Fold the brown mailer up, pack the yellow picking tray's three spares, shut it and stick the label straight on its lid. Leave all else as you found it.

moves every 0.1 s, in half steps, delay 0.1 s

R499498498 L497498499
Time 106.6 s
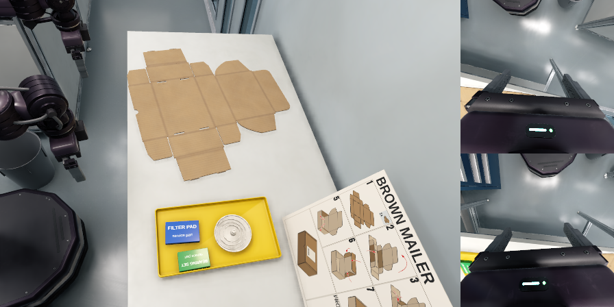C556 R426666346500600500461500592110e354613290 L405666432500600500461500592110e321612398

B502500500
B507502499
B515503499
B522505499
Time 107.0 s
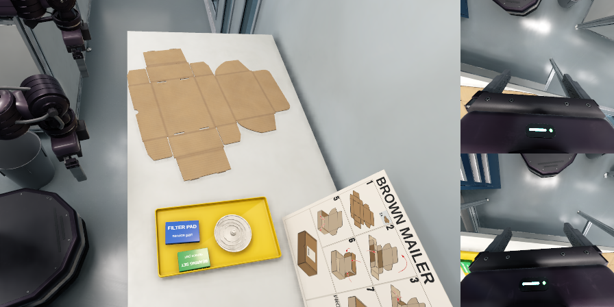C556 R428666347500600500461500592110e357613292 L407666433500600500461500592110e324612400

B529506498
B535508497
R498500501 L500500500 B540509497
B544510497
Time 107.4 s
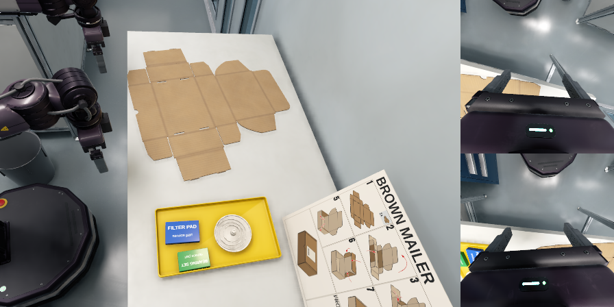C556 R441666355500600500462500593110e369613300 L422666442500600500462500593110e338612409

B547510496
B549511496
B551511496
B551511496
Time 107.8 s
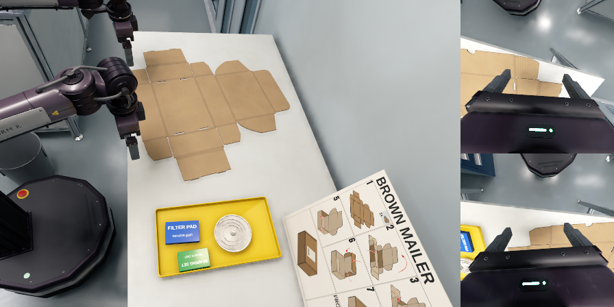C556 R460666367500600500463500593110e387613312 L441666454500600500463500593110e357612421

B550511497
B549511497
B546510497
B542509497
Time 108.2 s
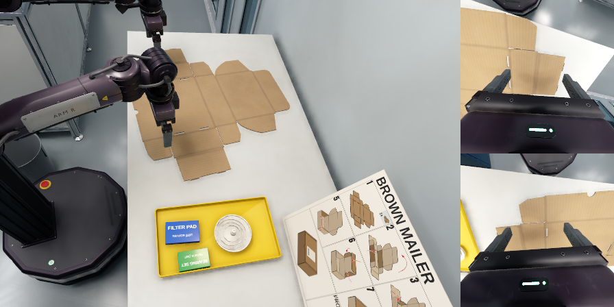C556 R479666378500600500464500593110e405613324 L461666465500600500464500593110e375612434

B538508497
B532507497
B526506498
B519504499
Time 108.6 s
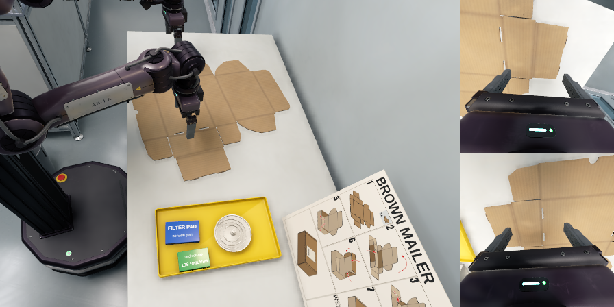C556 R491666386500600500465500594110e417613332 L474666473499600500465500594110e388612442

B512502499
hold
hold
hold
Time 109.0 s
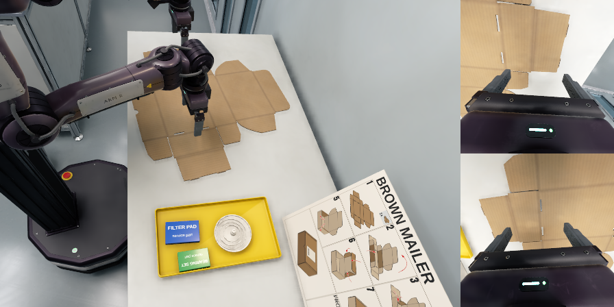C556 R494666387500600500465500594110e420613333 L477666474500600500465500594110e391612443

hold
hold
hold
hold
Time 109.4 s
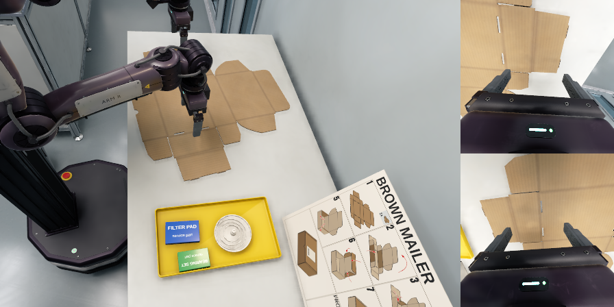C556 R494666387500600500465500594110e420613334 L477666474500600500465500594110e392612443

hold
hold
hold
R466506504500472500460 L518518454
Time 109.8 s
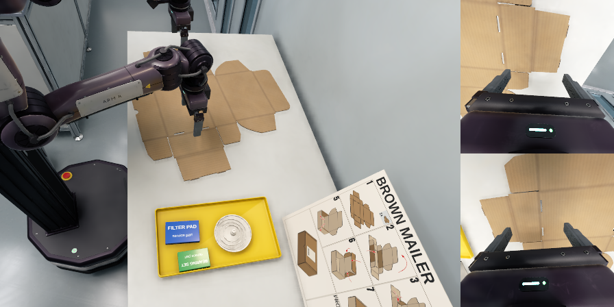C556 R494666387500600500465500594110e420613334 L477666474500600500465500594110e391612443

R434514512500442500460 L539538411
R423516514500434500460 L544542395
R422516512500434500500 L545540397
R422516512500434500460 L541542403
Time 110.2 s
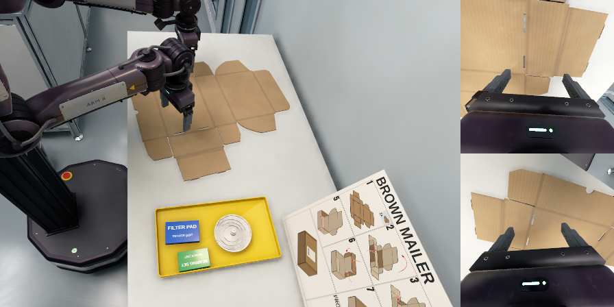C556 R478669390500600499426501567085e412612327 L486675453499600500465500594110e398611440

R424516515500434500460 L535544418
R424516515501434502460 L518540449
R423516514501434502460 L503534480
R423514516500434500460 L495530496
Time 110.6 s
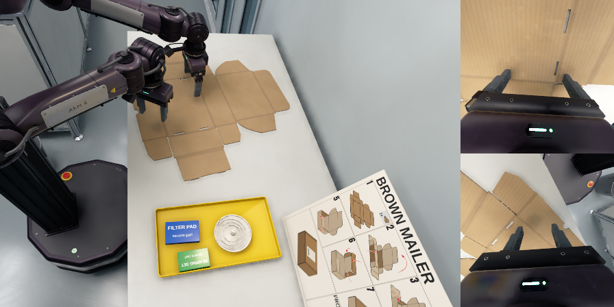C556 R463673392500600500404500528052e409611322 L492684441499600500465499594110e403609437

R423518516500436500460 L495524498
R433526515500442500470 L494520501
R448536514501450502500 L494520501
R475542509501468502500
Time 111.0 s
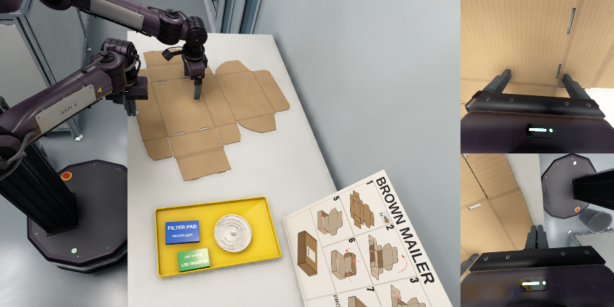C556 R447678396501600500402501481000e412610315 L492686441501600500465500594110e405608436

R496540505
R504524503
L494520501500500500500
hold
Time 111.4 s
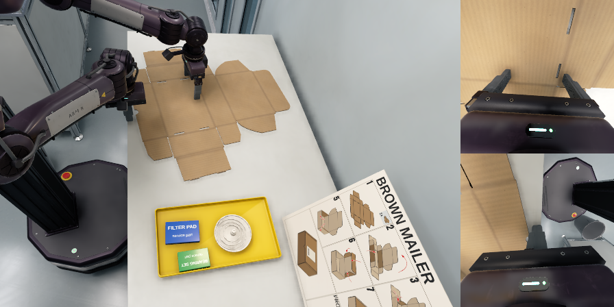C556 R446685397500600500404500472000e417610315 L492686441500600500465500594110e405608436

hold
hold
hold
R505508504499500503500 L491520500
R510514506 L488520499
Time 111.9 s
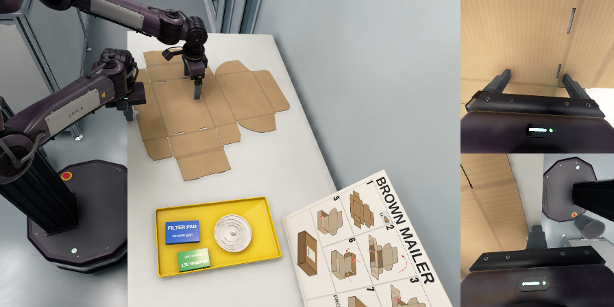C556 R446686397499600500404499472000e416611316 L492686441501600500465500594110e404608436

R518510508499500503500 L485520497
R524504510504500503500 L482520496
R523502508522502502500 L479520495
R516500505539500504500
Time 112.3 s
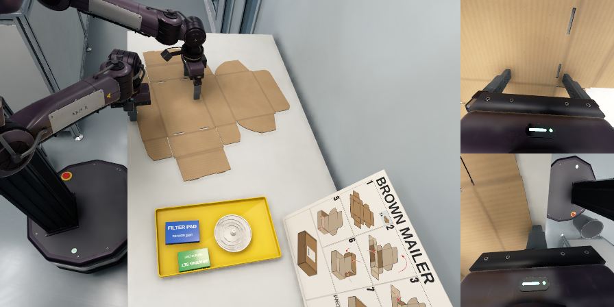C556 R448686398496600505404498471000e413611318 L491686441502600501465500594110e403609436

R516500505547496502500
R516498505541490496500
R515496503530476484500
R517494502519468472500
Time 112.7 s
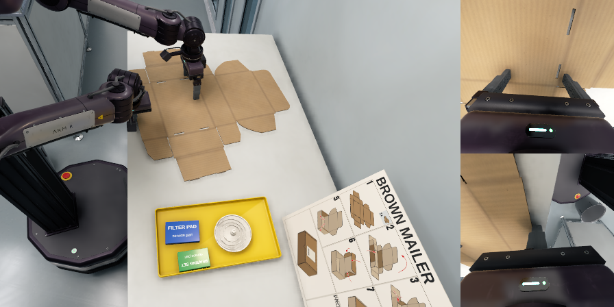C556 R448685398494594533408507462000e407608310 L491686440502600501465500594110e403609436

R515488503511478465500
R516480505509494466500
R514468509506504474500
R515460510504506482500e501490481 L486520499
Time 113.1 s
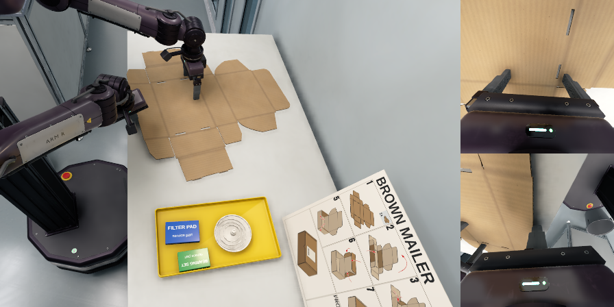C556 R450682397511592538415529455000e412603298 L491686440502600501465500594110e403609436

R521454514 L487520500
R529454516 L489520501
R535458520502500499500 L492520502
R541466521501500502500
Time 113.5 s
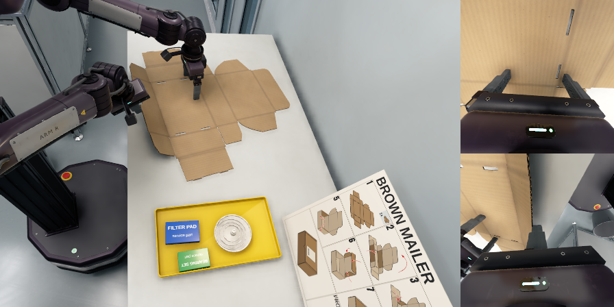C556 R455673399514591538416531456000e411604299 L491686440501600501465500594110e404609436

R551478523498500505500
R560490527497502506500 L492520502
R566500526495502507500
R563506525494500510500
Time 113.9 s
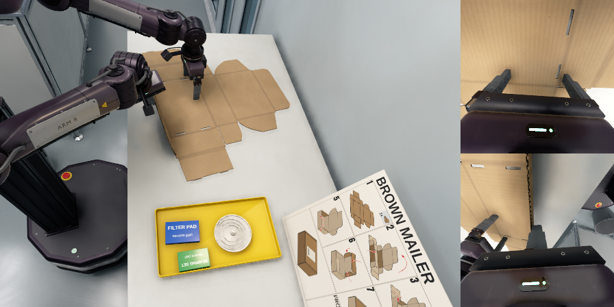C556 R466670404510593536414526456000e412609313 L491686440501600500465500594110e404609436

R559518521494500510500
R552530520496500509500
R544540515497500506500
R533544512497500504500
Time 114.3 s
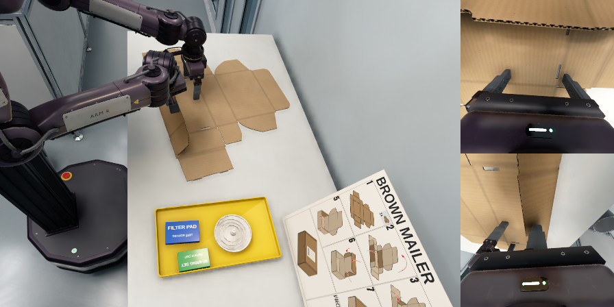C556 R477676408503594533413519455000e419612327 L491686440501600500465500594110e404609436

R523548506
R520554503
R515554503
R514554501
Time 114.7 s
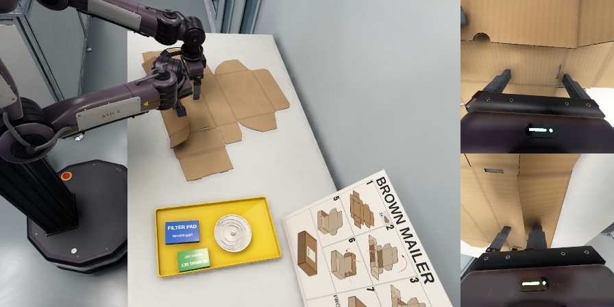C556 R480679409503594534413519454000e423612328 L491686440502600501465500594110e404608436

R507504505498500501510 L507502505498500501500
R505498504499500503505
L502504504500500500500
L495502498
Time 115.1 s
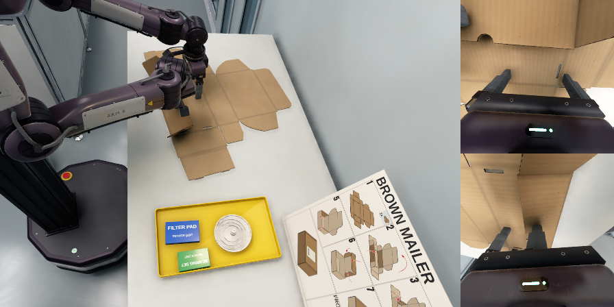C556 R481679410502594533413518454000e423613328 L493686441502600501465500594110e404609436

hold
hold
hold
hold
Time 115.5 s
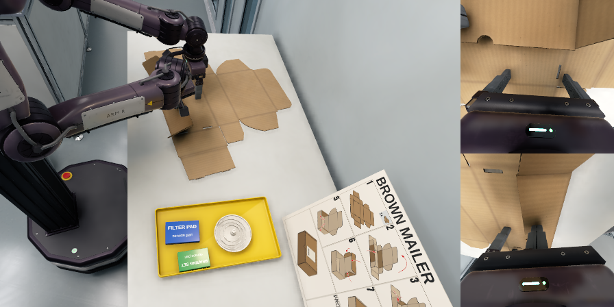C556 R481679410503594533413519454000e423612328 L492686441502600501465500594110e404609436

hold
hold
R494490492497498499500 L496508500
R486474487 L496514500
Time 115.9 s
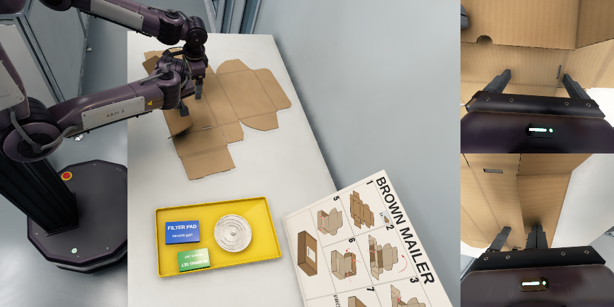C556 R480678410503594533413519454000e422612328 L492686441502600501465500594110e404609436

R469466480502498495500 L496518500
R452462478504500491500 L496520500
R437472475504500491500
R434482474502504492500 L496522500
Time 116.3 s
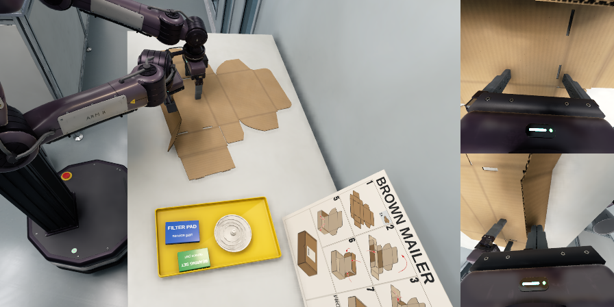C556 R470670405508593535415524454000e414611317 L492686441502600501465500594110e405608436

R457486471492526498500
R484484470484550504500
R496484471479560507500
R497488470477562508500
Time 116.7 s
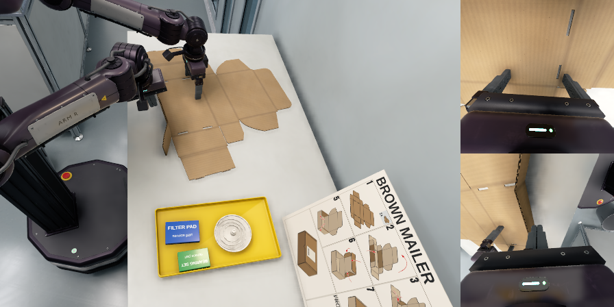C556 R464667398516596521404520481000e413608308 L492686441502600501465500594110e405608436

R501494463481562508500
R502502456489562508500
R503510451494564510500
R505518450499564512500
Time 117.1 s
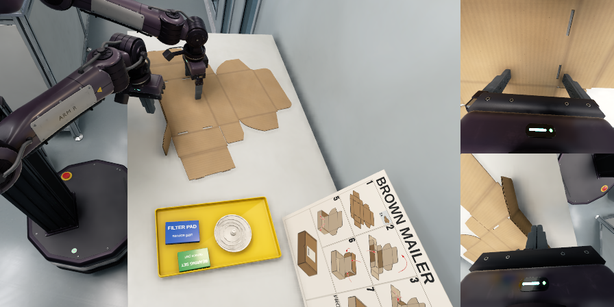C556 R465667388515599504405513527000e414608307 L492686441501600501465500594110e405608436

R505520450501564511500
R504520448503564510500
R507522449503564510500
R507522449501564511500
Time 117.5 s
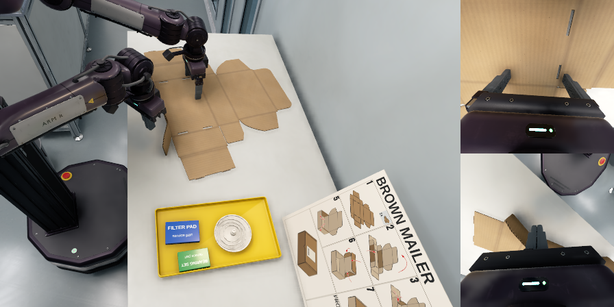C556 R466672377507600501429504570000e402607310 L492686441502600501465500594110e405608436

R507520449500564509500
R504520452500560509500
R503512471501536506500
R502504492501512502500
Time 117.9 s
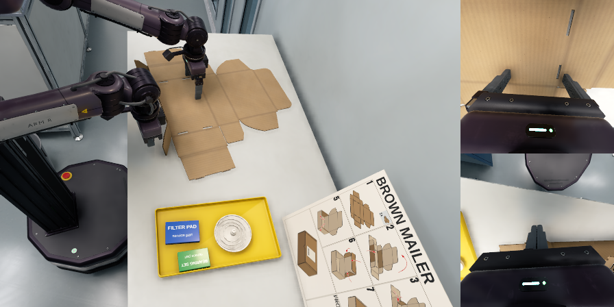C556 R466675367500600500463500593000e393606316 L492686441502600501465500594110e405608436

hold
hold
hold
hold
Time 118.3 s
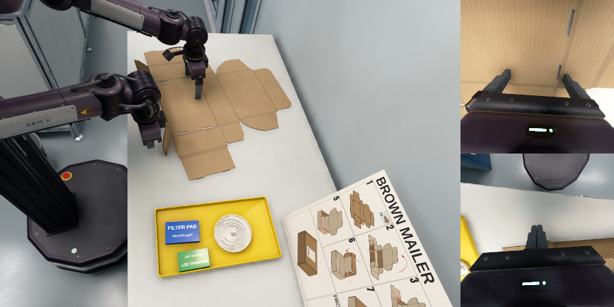C556 R467675367501600500464500593000e394606316 L492686441502600501465500594110e405608436

hold
R504500503
hold
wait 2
R517530502500500500540
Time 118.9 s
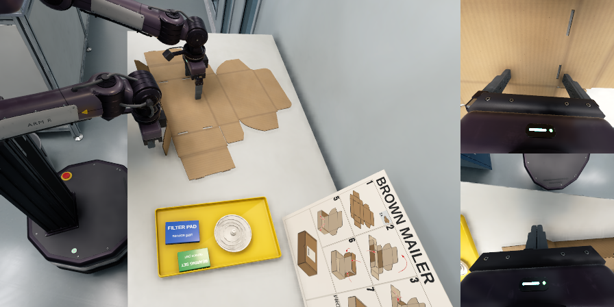C556 R467675367501600500463500593000e394606316 L492686441502600501465500594110e405608436

R536554504500500500540
R553542492500500500540
R565520481500500500540
R573506488500500500540
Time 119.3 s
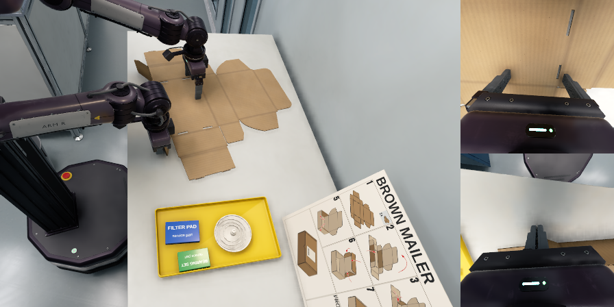C556 R476684366501600500463500593016e400610324 L492686441501600501465500594110e405608436

R575500505500500500526
R570500533
R555500557
R531498572
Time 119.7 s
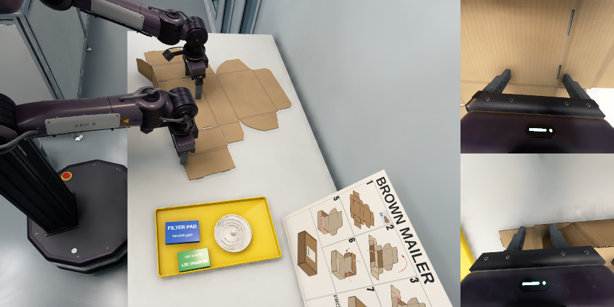C556 R491684370500600501463500593050e413612332 L492686441501600501465500594110e405608436

R506498579
R481500571
R465500557
R448500539
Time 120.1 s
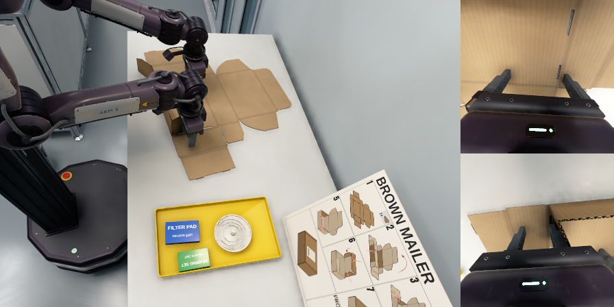C556 R491684385501600500463500593049e418613335 L492686441501600501465500594110e405608436

R442500524
R458500511
R481500503
hold
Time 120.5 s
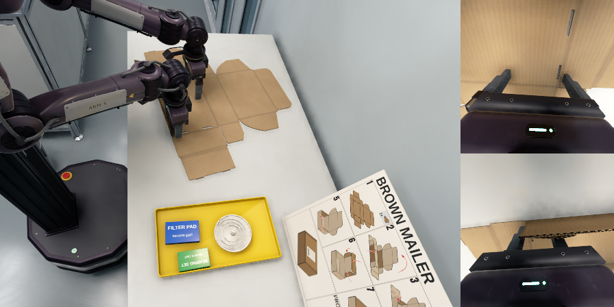C556 R482684390502600500464500593049e414613331 L492686441501600501465500594110e405608436

R499502498
R526502493
R556502482
R560500464
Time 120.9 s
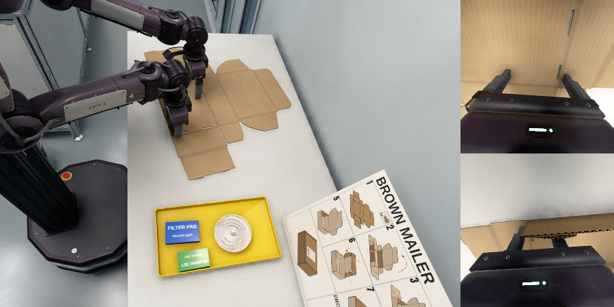C556 R486684389501600501464500593050e417613334 L492686441502600501465500594110e405608436

R546500450
R535498443
R537496442
R566498463
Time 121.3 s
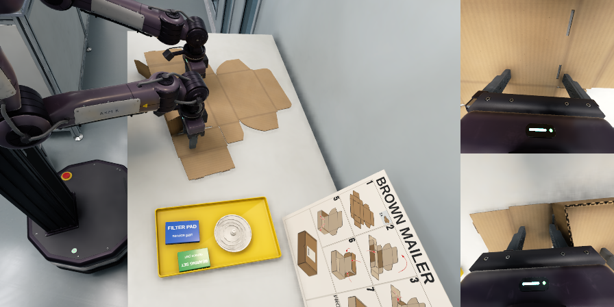C556 R496684378501600501463500593050e418613334 L492686441501600501465500594110e405608436

R599500490
R616500501
R615502500
R613502499
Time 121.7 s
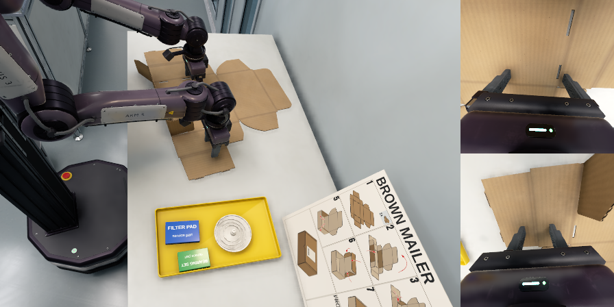C556 R517684375500600501463500593050e438610342 L492686441501600501465500594110e405608436

R606502500499498498500
R565506504499492498500
R520512508499488498500
R496512514499490498500
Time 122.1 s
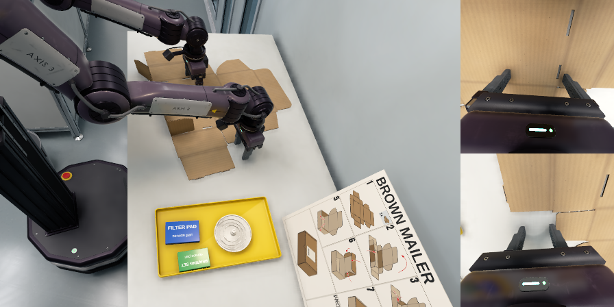C556 R536685375500600500460500592050e454603346 L492686441501600501465500594110e404608436

R495504516503496496500
R496502514510500481500
R495498512517500464500
R490498507518506461500
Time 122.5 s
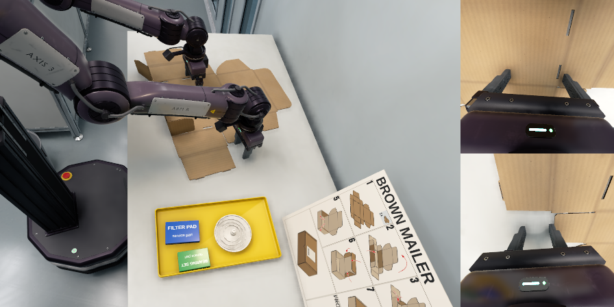C556 R535686377511599505458500591048e445607343 L493686441501600501465500594110e405608436

R488498507514514467500
R485494506508524482500
R483490507504528495500
R486478512502516504500
